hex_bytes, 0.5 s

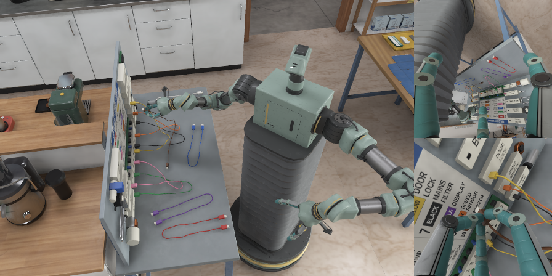R -355 1224 1310, -88 41 23, 43 90 3, 7, tips 0 -6 142, 13 3 144, -14 3 144. L 290 1205 660, -41 85 34, -22 27 -94, 142, tips 0 82 147, 71 -41 147, -71 -41 147. Base. Camera 1491, -3 74 67, 100 4 0

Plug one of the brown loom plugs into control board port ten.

87397D8DD6B65B07A1DA2800800800800800800800800800800800800800800800000800800800800800800800800800800800800
